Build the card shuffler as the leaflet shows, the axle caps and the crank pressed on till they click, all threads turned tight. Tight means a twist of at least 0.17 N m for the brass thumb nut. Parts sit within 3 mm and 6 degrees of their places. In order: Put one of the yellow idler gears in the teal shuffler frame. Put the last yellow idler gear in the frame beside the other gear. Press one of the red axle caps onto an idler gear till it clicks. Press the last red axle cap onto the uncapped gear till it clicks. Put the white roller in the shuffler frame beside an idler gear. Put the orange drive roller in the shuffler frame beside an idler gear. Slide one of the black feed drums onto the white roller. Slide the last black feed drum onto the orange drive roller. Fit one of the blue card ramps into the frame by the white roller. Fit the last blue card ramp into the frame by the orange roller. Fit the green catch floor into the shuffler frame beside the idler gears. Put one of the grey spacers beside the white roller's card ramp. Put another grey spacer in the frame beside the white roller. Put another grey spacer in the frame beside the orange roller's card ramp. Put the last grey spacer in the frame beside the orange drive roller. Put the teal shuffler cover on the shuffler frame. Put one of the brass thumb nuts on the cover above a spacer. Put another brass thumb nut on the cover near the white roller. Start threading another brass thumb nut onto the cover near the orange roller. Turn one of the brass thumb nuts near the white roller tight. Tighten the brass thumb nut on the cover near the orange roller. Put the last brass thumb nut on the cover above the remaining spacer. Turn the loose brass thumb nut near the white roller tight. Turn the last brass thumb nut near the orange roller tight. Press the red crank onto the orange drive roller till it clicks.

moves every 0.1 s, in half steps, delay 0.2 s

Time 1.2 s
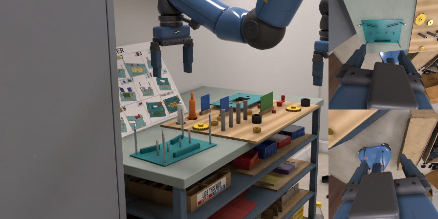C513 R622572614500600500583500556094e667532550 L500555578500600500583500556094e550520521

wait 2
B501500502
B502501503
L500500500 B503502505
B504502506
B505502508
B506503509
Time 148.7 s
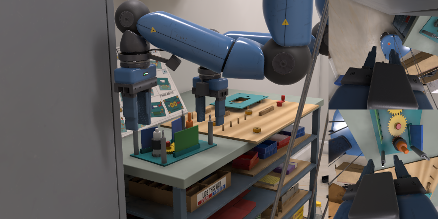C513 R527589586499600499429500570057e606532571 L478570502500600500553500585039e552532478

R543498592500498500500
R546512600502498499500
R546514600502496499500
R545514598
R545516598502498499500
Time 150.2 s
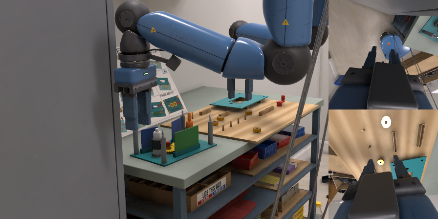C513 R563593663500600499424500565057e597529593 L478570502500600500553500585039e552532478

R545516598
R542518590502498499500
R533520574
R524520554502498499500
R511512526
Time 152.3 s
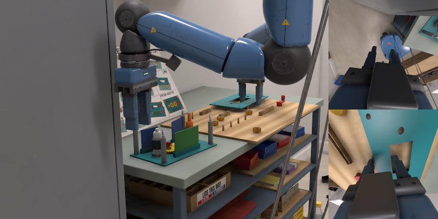C513 R577606694500600500421500562057e594514623 L478570502500600500553500585039e552532478

R500500500500500500460
R500498500501500502490
R500498500500500500490
R500496497500500500490
R492484486
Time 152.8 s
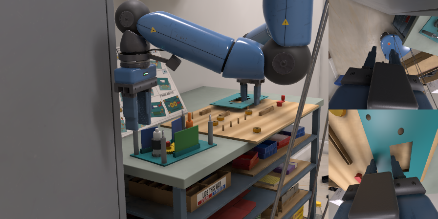C513 R577606694500600500421500562042e594515623 L478570502500600500553500585039e552532478

R482470468
R469464443500502500500
R456468421
R451474410500502500500
R451478410
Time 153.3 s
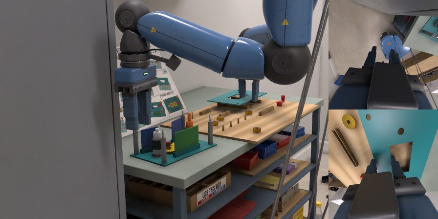C513 R572600684500600500422500563042e595523607 L478570502500600500553500585039e551532478

R451482410498502501500
R451482410498502501500
R451482410498502501500
R450482408498504501500
R450482408
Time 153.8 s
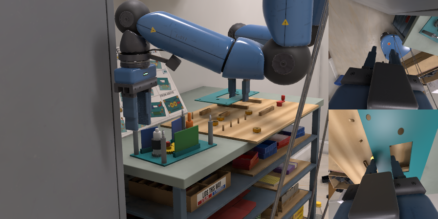C513 R558594659500600501423499564042e597530587 L478570502500600500553500585039e551532478

R450480408
R450480408498502501500
R448482409
R448482409498502501500
R450482408
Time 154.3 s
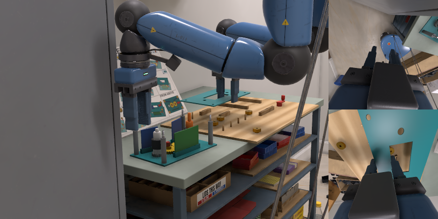C513 R544589634500600501425499566042e601532576 L478570502500600500553500585039e551532478

R450480408497504500500
R449480411
R448480409500502500500
R448482409
R450482408498502501500
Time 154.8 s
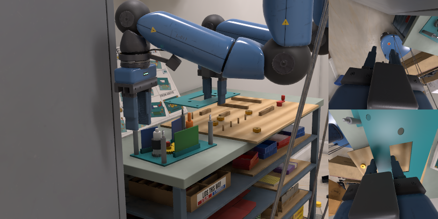C513 R530583609500600500427500568042e601532573 L478570502500600500553500585039e552532478

R448480409
R448482409498502501500
R448486409498504501500
R449500411
R454514418
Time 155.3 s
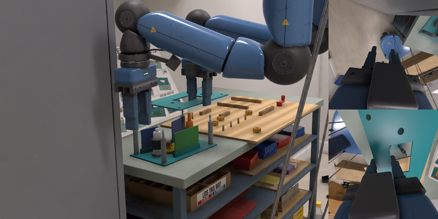C513 R517579584500600501428500569042e594531572 L478570502500600500553500585039e552532478

R467528443
R482536468498502501500
R494524487
R498506497
hold
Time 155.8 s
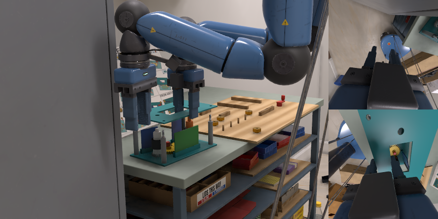C513 R508585569500600500429500571042e588530570 L478570502500600500553500585039e551532478

R500500500
hold
R497504500
R497508500
R500510500
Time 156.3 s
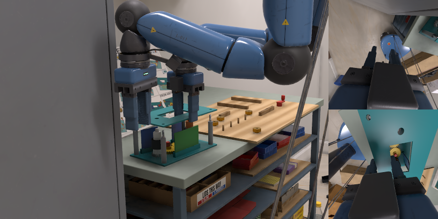C513 R508585568500600500429500571042e588530570 L478570502500600500553500585039e552532478

R500514500
R500518500
R500522500
R500522500
R500520500
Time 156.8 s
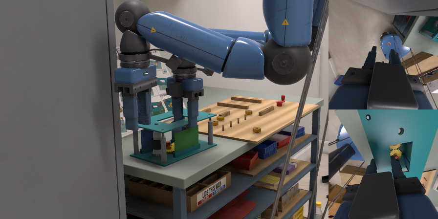C513 R507590568500600500429500571042e587530570 L478570502500600500553500585039e552532478

R500510500
hold
hold
R500500500500500500511
hold
hold
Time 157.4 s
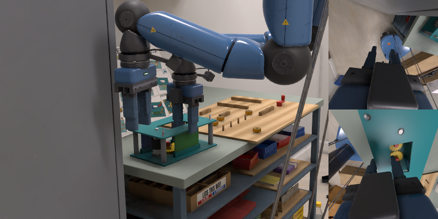C513 R507593569500600500429500571042e587530570 L478570502500600500553500585039e552532478

hold
R502496499
R501474502
R504450509
R517446537500494500500
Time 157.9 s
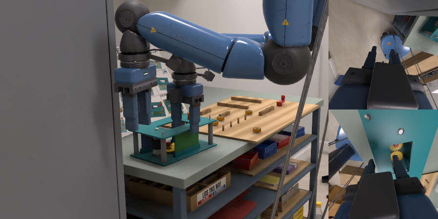C513 R507591569500600500429500571053e588530570 L478570502500600500553500585039e552532478

R530456567500488500500
R539480585500486500500
R542502593502484499500
R544514596502484499500
R541518596502484499500
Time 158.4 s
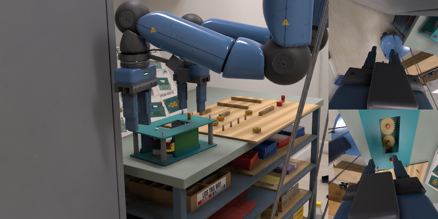C513 R515582587500600500422500563053e594531573 L478570502500600500553500585039e552532478

R543522595502484499500
R543522595502484499500
R542524593502484499500
R539528593501484502500
R538538588501486502500
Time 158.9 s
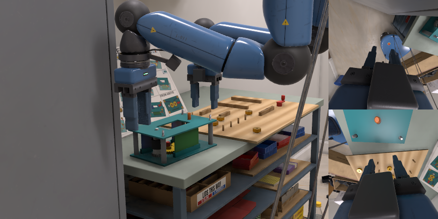C513 R527588613500600500414500550053e597531575 L478570502500600500553500585039e552532478

R533548577502488499500
R523552553502490499500
R512548528
R505528511
hold
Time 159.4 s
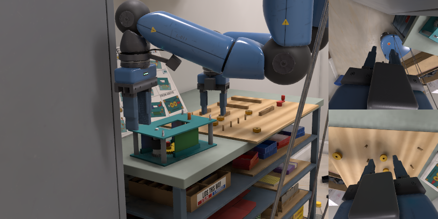C513 R534600630500600499409500541053e596531580 L478570502500600500553500585039e552532478

R500500500
hold
R500502500502500499486
R501512502
R501524502
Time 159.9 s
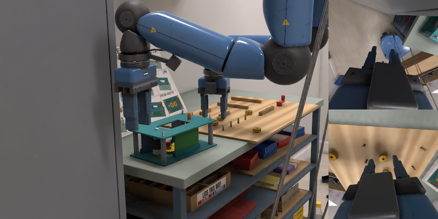C513 R535602630500600500409500541053e595531580 L478570502500600500553500585039e552532478

R500526500
R500522500
R500512500
hold
hold
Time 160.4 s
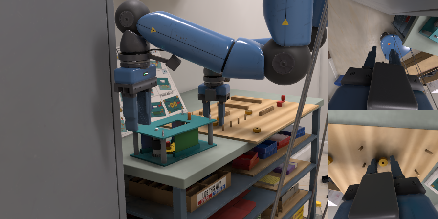C513 R535607631500600500409500541039e594531581 L478570502500600500553500585039e552532478

R500500500500500500461
hold
hold
hold
hold
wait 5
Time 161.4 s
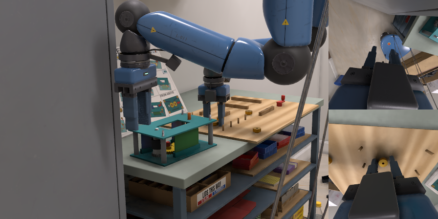C513 R535607631500600500409500541024e594531581 L478570502500600500553500585039e552532478

R500494500
R498472497
R493448490500498500500
R478432476500496500500
R462428461500492500500
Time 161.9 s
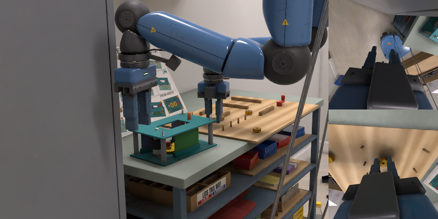C513 R534601630500600501409500541023e595531580 L478570502500600500553500585039e552532478

R446438445498488501500
R435452436497488500500
R430466432499486498500
R429474431500484500500
R430476429498486501500
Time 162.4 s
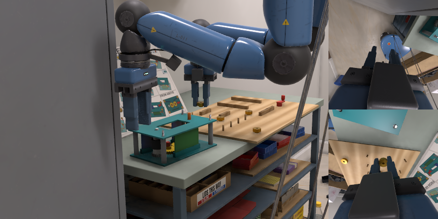C513 R519586615500600501405500531023e590530579 L478570502500600500553500585039e551532478

R427476429498486501500
R427476429498486501500
R430476429500486500500
R429476428500484500500
R427474429498484501500
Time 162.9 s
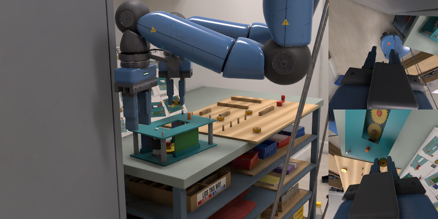C513 R497579593500600501401500516023e577527577 L478570502500600500553500585039e552532478

R427474429498486501500
R430476429498486501500
R431482431500486500500
R436492438500488500500
R456516455498492501500
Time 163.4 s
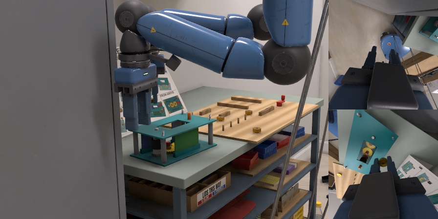C513 R479574575501600501400501503023e558518572 L478570502500600500553500585039e552532478

R478534476498496501500
R493524493
hold
hold
hold
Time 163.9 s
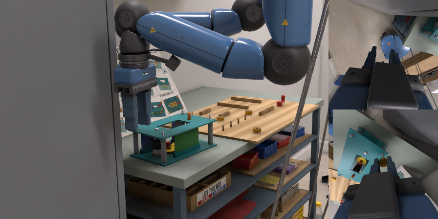C513 R472578569500600500400500499023e552514570 L478570502500600500553500585039e551532478

R500516500
R500530500
R500530500
R500524500
R501518502
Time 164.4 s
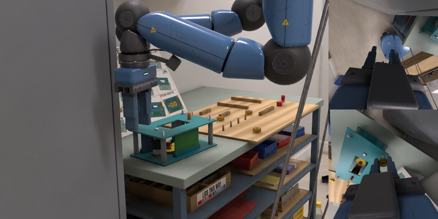C513 R472583569500600500400500499023e551513570 L478570502500600500553500585039e552532478

R500514500
R500518500
R500522500
R502514499
hold
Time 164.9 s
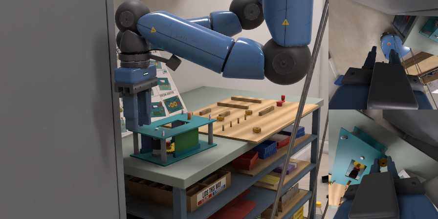C513 R472589569500600500400500499023e550512570 L478570502500600500553500585039e552532478

hold
R503504500500500500515
hold
hold
R500502500
hold
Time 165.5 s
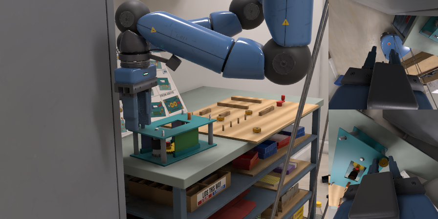C513 R473590569500600500400500499038e550513570 L478570502500600500553500585039e552532478

R500498500
R501484502
R504460502
R524452510500496500500
R558460523500492500500
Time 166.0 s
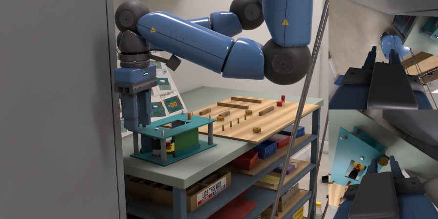C513 R473585569500600500400500499038e552514570 L478570502500600500553500585039e551532478

R585476533500488500500
R595492538500486500500
R598504541502488499500
R597510539500488497500
R595512538499486498500
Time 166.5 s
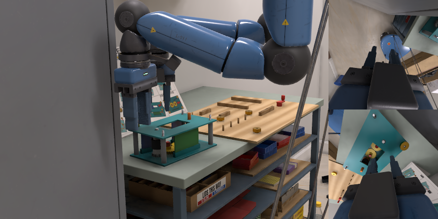C513 R494580578499600500401499489038e574526573 L478570502500600500553500585039e551532478

R597512539500486500500
R597512539502488499500
R597510539502488499500
R594510539500486500500
R594512539499486498500
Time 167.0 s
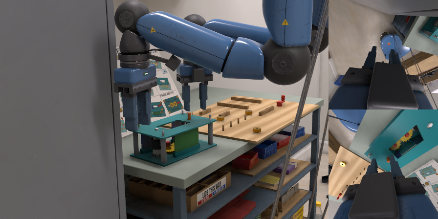C513 R521583589499600500403499477038e599532572 L478570502500600500553500585039e551532478

R594512539500488497500
R594510539502488499500
R594514539502488499500
R594522539502488499500
R586534535502488499500
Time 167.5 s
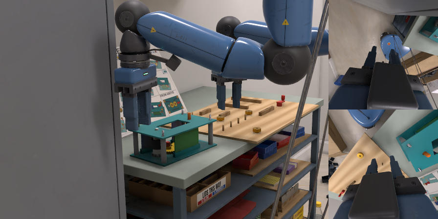C513 R547586599500600500406500465038e619531564 L478570502500600500553500585039e551532478

R575550530502490499500
R553558523502492499500
R529556514
R512542506
hold
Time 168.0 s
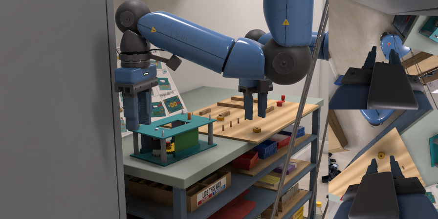C513 R565599606500600500410500457038e625529555 L478570502500600500553500585039e552532478

hold
R500500500
hold
R500508500
R500520500
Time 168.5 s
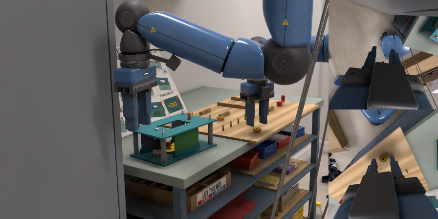C513 R565601607500600500410500457038e625529555 L478570502500600500553500585039e552532478

R500526500
R498524501
R500516500
hold
hold
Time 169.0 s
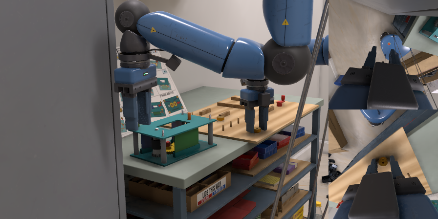C513 R565607607500600500410500457038e624529556 L478570502500600500553500585039e552532478

R500500500
hold
R500500500500500500462
hold
hold
hold
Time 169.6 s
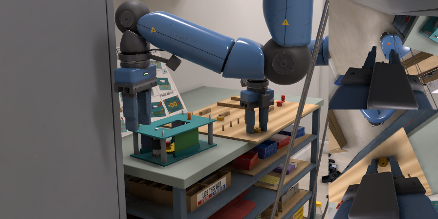C513 R565607607500600500410500457029e624529556 L478570502500600500553500585039e552532478

hold
hold
R497486500
R494462495500498500500
R478444483500496500500
R456438465498492501500
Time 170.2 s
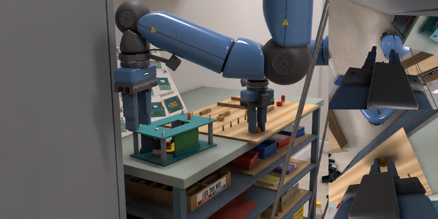C513 R565605606500600501410500457024e624529556 L478570502500600500553500585039e552532478

R439446452498486501500
R429458445500484500500
R421468441500484500500
R420474439497484500500
R420478439497484500500
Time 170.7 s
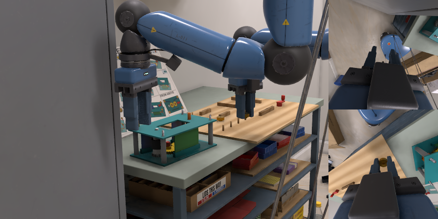C513 R550591595500600501415501447024e623530565 L478570502500600500553500585039e552532478

R419478438498484501500
R420478436498484501500
R420478436498484501500
R419478438498484501500
R420478439500484500500
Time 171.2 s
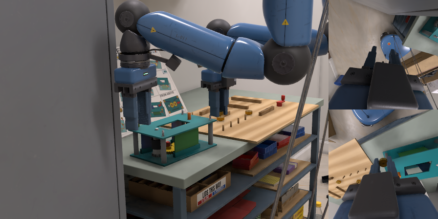C513 R528585578500600501424500435024e605532571 L478570502500600500553500585039e552532478

R422476438499482498500
R420476439498484501500
R421480441498484501500
R426484440500484500500
R436490448500486500500
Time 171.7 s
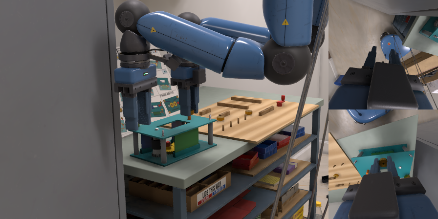C513 R506579561500600501436500424024e582529568 L478570502500600500553500585039e552532478

R449502460498490501500
R468508476498494501500
R489504491
hold
hold
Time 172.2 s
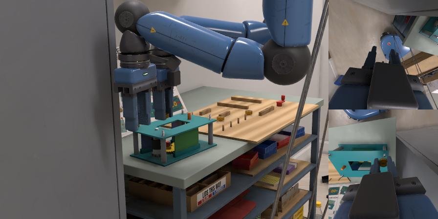C513 R492578550500600500444501417024e570524564 L478570502500600500553500585039e552532478

hold
R500500500
R500502500
R500514500
R500528500
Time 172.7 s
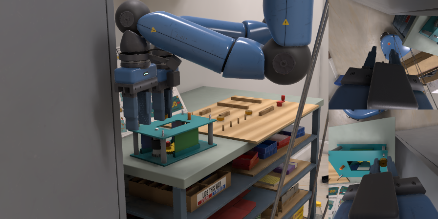C513 R492579550500600500444500417024e570524564 L478570502500600500553500585039e552532478

R497530500
R497524500
R500518500
R500516500
R500518500
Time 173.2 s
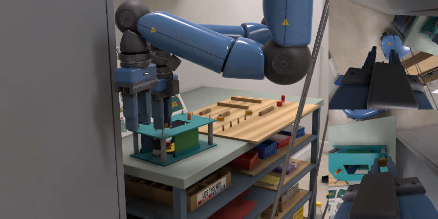C513 R491586550500600500444500417024e570524564 L478570502500600500553500585039e552532478

R500520500
R503514500
hold
hold
R500504500500500500515
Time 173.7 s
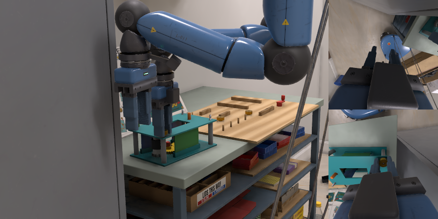C513 R491589550500600500444500417024e570524564 L478570502500600500553500585039e552532478

hold
hold
hold
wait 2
R501484502
R503462505
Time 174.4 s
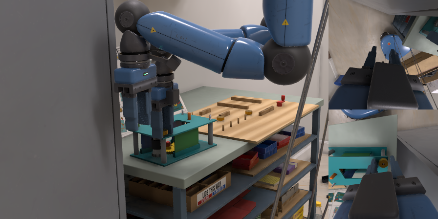C513 R491590550500600500444500417039e570524564 L478570502500600500553500585039e552532478

R516456526500504500500
R532470558500510500500
R544488582500514500500
R548498591500516500500
R549502593500516500500
